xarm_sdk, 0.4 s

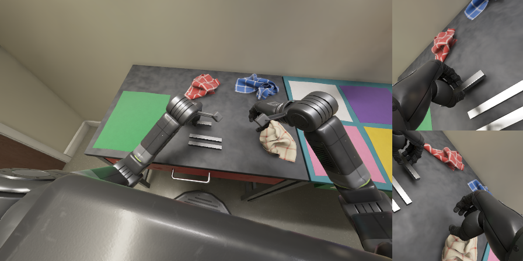R 416 -127 950, 0 0 -100, 89 45 0, 31, tips 15 24 124, 21 70 126, 4 70 126, -13 71 122, -28 72 109. L 421 105 887, 0 0 -100, -100 0 0, 11, tips 15 -32 124, 21 -58 125, 4 -57 125, -12 -56 122, -27 -54 109. Base. Head 14 58. Camera 66 15 1410, 50 13 -85, 24 -97 0
right.set_servo_cartesian([416.4, -126.9, 950.5, -179.8, 0.1, 116.7])
right.set_gripper_position(274)
right.move_thumb(14.8, 23.8, 124.3)
right.move_index(21.1, 69.6, 125.7)
right.move_middle(4.1, 69.8, 125.5)
right.move_ring(-12.8, 70.9, 121.7)
right.move_little(-27.6, 72.1, 109.1)
left.set_servo_cartesian([420.6, 104.5, 886.8, 179.8, 0.3, -89.8])
left.set_gripper_position(95)
left.move_thumb(15.3, -31.9, 124.2)
left.move_index(20.9, -58.1, 125.4)
left.move_middle(3.8, -57.1, 125.3)
left.move_ring(-12.1, -56.2, 122.0)
left.move_little(-27.2, -54.3, 109.1)
base.move(0.0, 0.0, 0.0)
head.move(13.7, 57.8)

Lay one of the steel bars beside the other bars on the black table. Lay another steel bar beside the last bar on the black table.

right.set_servo_cartesian([428.7, -168.6, 954.3, -179.8, 0.1, 121.3])
right.set_gripper_position(278)
right.move_thumb(14.9, 23.3, 124.3)
right.move_index(21.1, 70.3, 125.7)
right.move_middle(4.1, 69.5, 125.5)
right.move_little(-27.5, 72.3, 109.1)
left.set_servo_cartesian([410.2, 54.7, 876.2, 179.9, 0.3, -90.5])
left.set_gripper_position(0)
left.move_thumb(14.0, -50.1, 118.1)
left.move_index(20.1, -48.2, 121.8)
left.move_middle(4.3, -50.1, 122.2)
left.move_ring(-11.7, -53.5, 121.0)
left.move_little(-27.1, -54.2, 109.1)
